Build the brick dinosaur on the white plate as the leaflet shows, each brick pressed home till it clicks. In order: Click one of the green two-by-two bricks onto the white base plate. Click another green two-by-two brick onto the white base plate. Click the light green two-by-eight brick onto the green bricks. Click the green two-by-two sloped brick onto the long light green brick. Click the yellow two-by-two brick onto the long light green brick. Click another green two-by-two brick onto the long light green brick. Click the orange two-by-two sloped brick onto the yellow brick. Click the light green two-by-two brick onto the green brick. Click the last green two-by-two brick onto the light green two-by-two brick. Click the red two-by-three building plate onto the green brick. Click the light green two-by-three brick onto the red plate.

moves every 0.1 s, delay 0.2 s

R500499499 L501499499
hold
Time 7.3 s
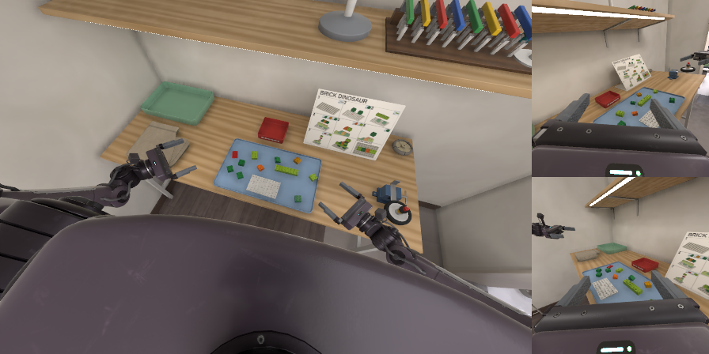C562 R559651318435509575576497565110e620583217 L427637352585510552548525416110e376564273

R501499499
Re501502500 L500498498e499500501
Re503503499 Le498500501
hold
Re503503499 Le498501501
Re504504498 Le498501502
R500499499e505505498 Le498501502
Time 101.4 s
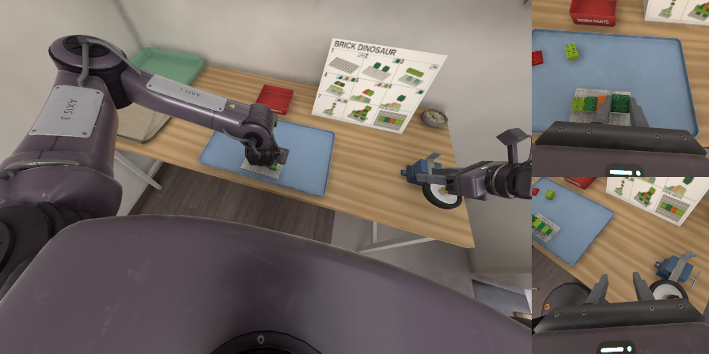C562 R610606313480582554594500535045e624553201 L507630349520580556594500467030e427545328

L499506499
L499510498499500500500e502502500
L498512498498500500500e501502501
hold
hold
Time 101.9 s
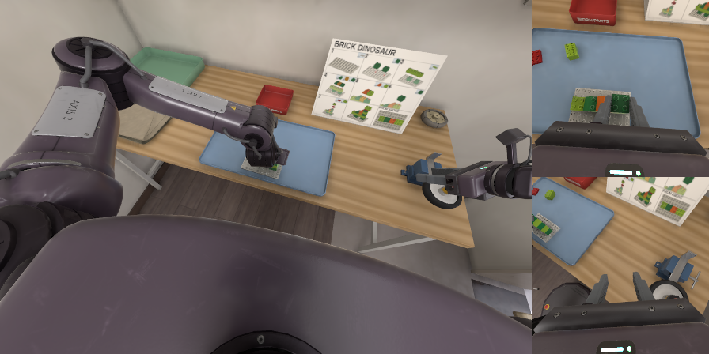C562 R610607313480582554594500535045e625553201 L508632349519580557594500467030e427545328

hold
hold
L499506499
L499500499499501501514
L499499499
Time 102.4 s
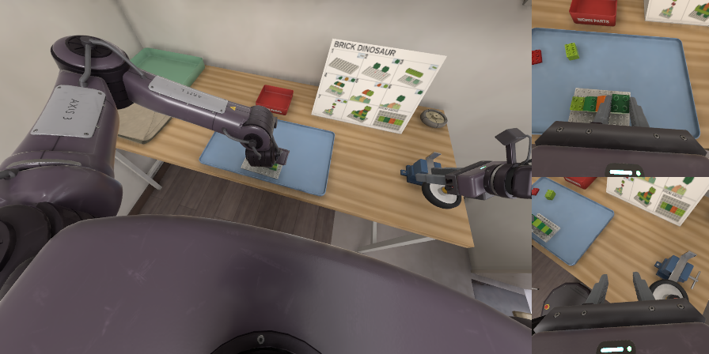C562 R610606313480582554594500535045e625552202 L508631349520580557595500467030e427545328

L499499499499500500500
hold
L499497498
L498490500
L494482504
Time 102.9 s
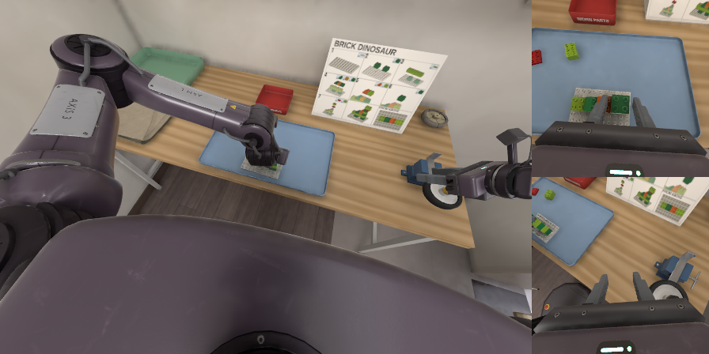C562 R610606313480582554594500535045e624553201 L507631348519581556594501467044e427544327

L483479515500497500500
L472481526499493500500
L465488533499492500500
L462497535499493500500
L462503535500493500500e475500488
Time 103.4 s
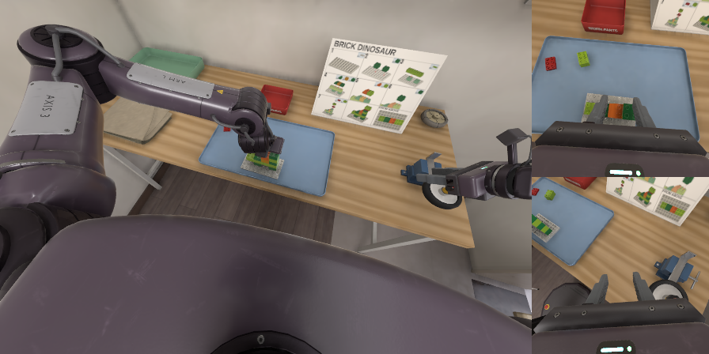C562 R610606313479582554594500535045e624553201 L501623355516581556596500472044e419540325

L463506535500493500500e480502490
L464509535500493500500e484503491
L463512534499493500500
L463515533499493500500
L464516533500494500500
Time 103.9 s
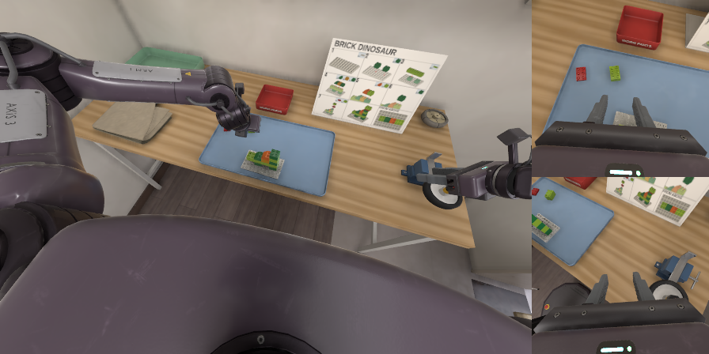C562 R610606313480582554594500535045e624553201 L481625375508582557599500485044e406540319

L465518533500494500500
L466520531500493500500
L470520527500493500500
L476519522500494500500
L484515514500495500500
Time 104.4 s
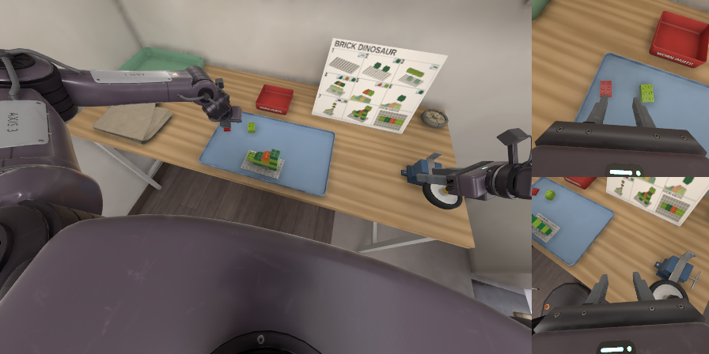C562 R611606313480582554594500535045e625553201 L462635393501583556600500498044e403545317

L491510508500497500500
L496506503
L498503500
Le503499502
hold
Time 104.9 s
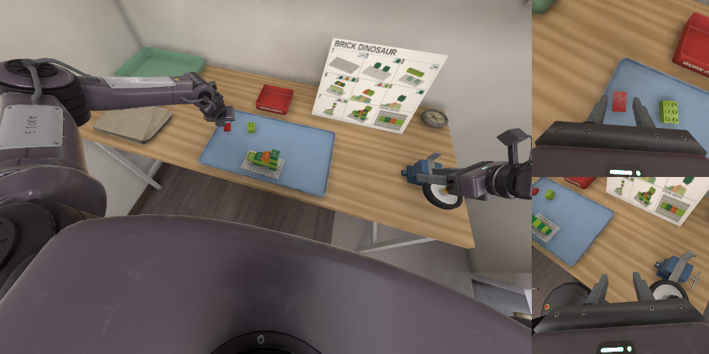C562 R610606313480582554594500535045e624553200 L454642401497583556600500505044e405548318

hold
hold
hold
L499511500500499499504
L499522500
L499524500
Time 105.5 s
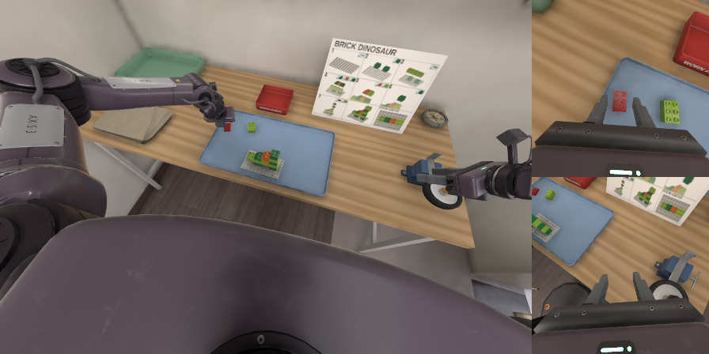C562 R610606313480582554594500535045e624553200 L454643401497583556600501505044e406548318

L500518500500500500460
L500511499500500500460
L499504498500500500460
L499500499500500500460
L499499499500500500469
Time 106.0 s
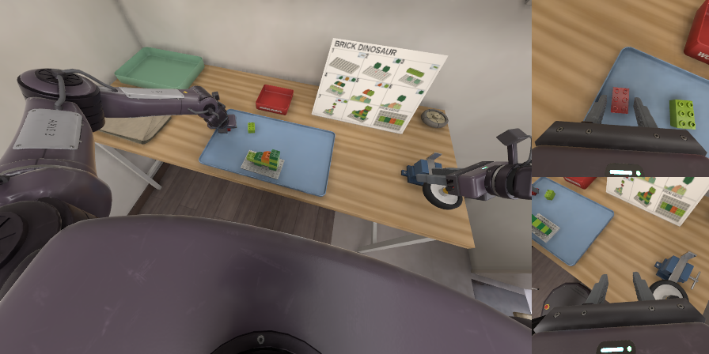C562 R610606313480582554594500535045e624553200 L454653401497583555600500506043e409553319

hold
hold
hold
hold
L500488499
L501476498500502500500
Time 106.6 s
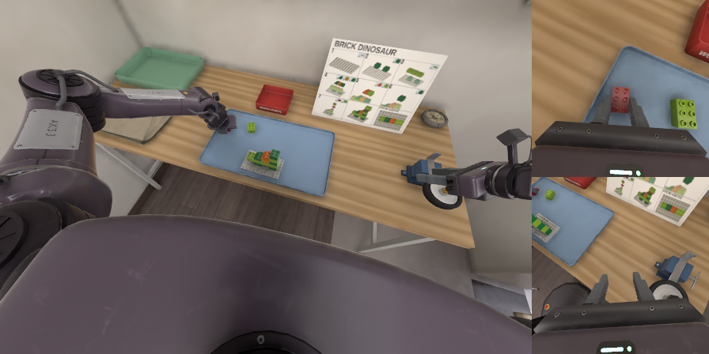C562 R610606313480582554594500535045e624553200 L454653401497583555600500506031e409553320

L506464493500508500500
L512458487500515500500e482479490
L517460482500522500500e481479488
L521469478500527500500e482484486
L524476475500528500500
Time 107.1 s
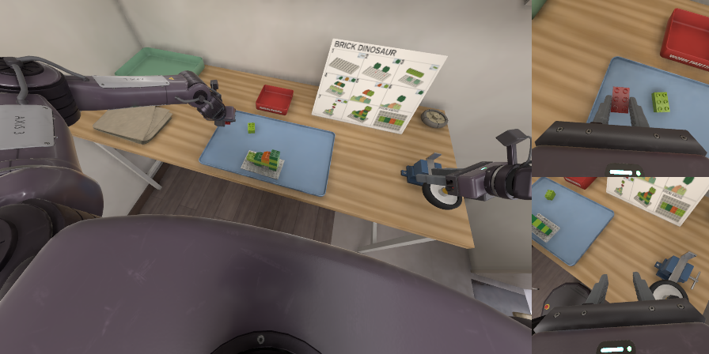C562 R610607313480582554594500535045e624553200 L458637397506583556599500489031e402547316

L525480474500528499500
L526484473500528499500
L525488472500528500500
L526490471500528500500
L526491470499528500500
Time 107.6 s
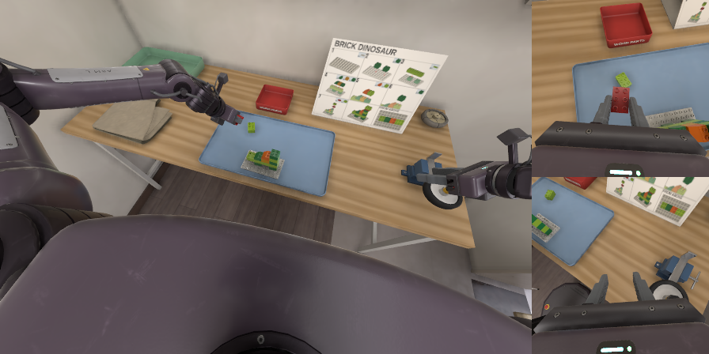C562 R611606313480582554594500535045e625553201 L472625384533583545580500440031e394540309

L525493470499528500500
L525495470500528499500e506493505
L524496470500528499500
L522497471500528500500
L521499472500528500500
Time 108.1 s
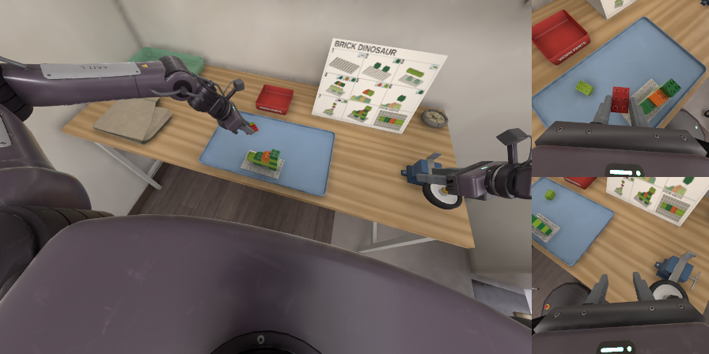C562 R611606313480582554594500535045e625553201 L486622368552583522538500408031e394538308

L520501473500528500500
L516503476500526500500
L513503479500524500500
L509503484500519500500
L505503490500514500500
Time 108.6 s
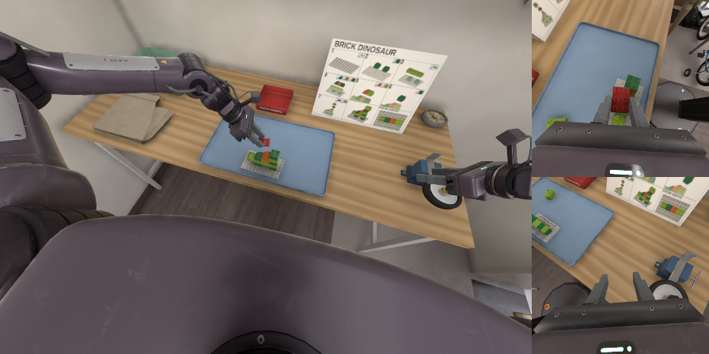C562 R610607313480582554594500535045e624553201 L497622353555583493487501401031e401536314

L502504494500509500500
L501504496500505500500
L500502497
L499501499
hold
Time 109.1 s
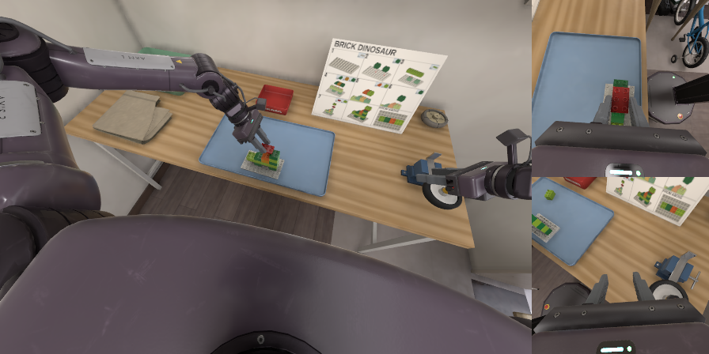C562 R610606313480582554594500535045e624553201 L500625349553583482467500406031e407535318

hold
hold
L507499497
L515500494
L518501493
L517502494
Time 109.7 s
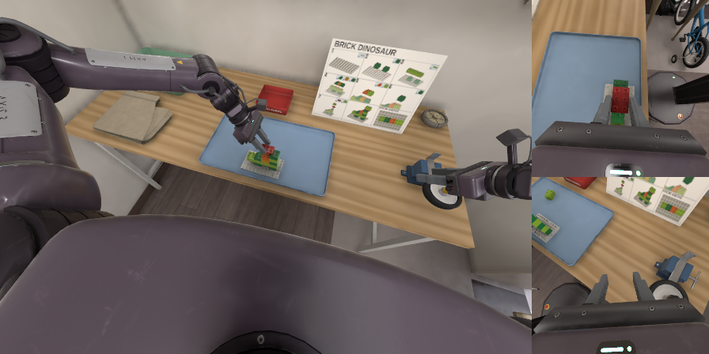C562 R611606313480582554594500535045e625553201 L501625349553583482468500405031e408535319

L511504496
L504506498
L501504499
L501502500
L501502499
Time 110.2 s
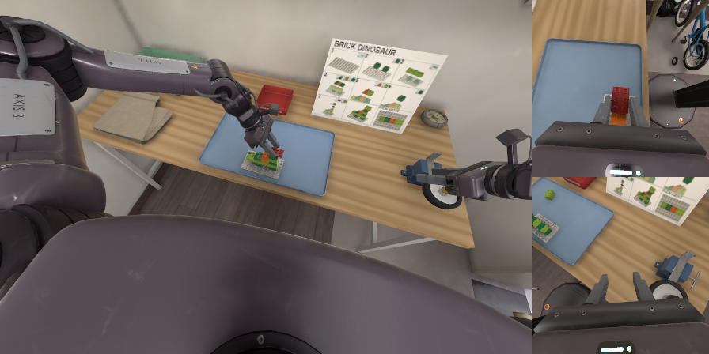C562 R610607313480582554594500535045e624553201 L508627347553583482468500405031e412537321

L500503498500500500500e503499501
L499504498e503498501
L498506499
L498510499500500501500
L498513499
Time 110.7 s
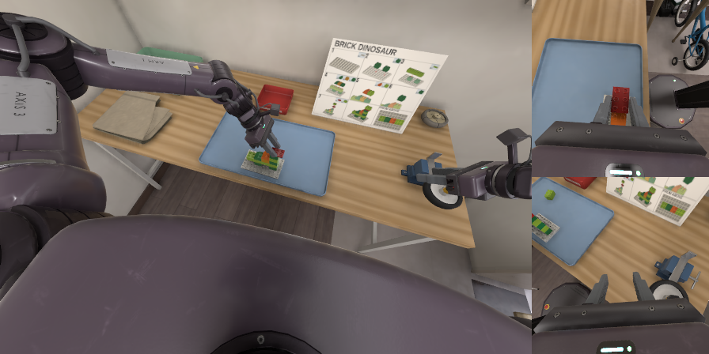C562 R611606313480582554594500535045e625553201 L509627347553583482468500405031e413536322

L498511499
hold
hold
L498505499
L499500499500500501513
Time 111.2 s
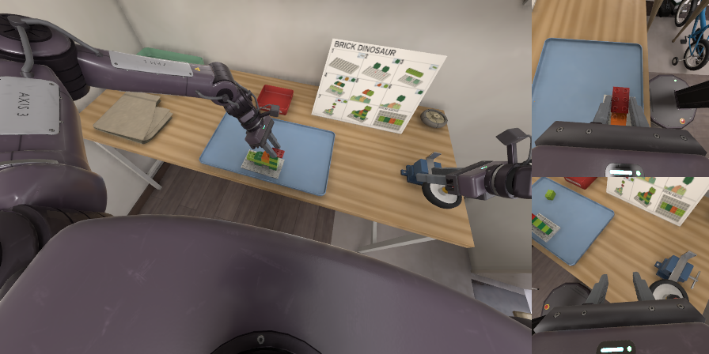C562 R611606313480582554594500535045e625553202 L509628348553583482467501406031e414536323

L499499499
hold
hold
hold
hold
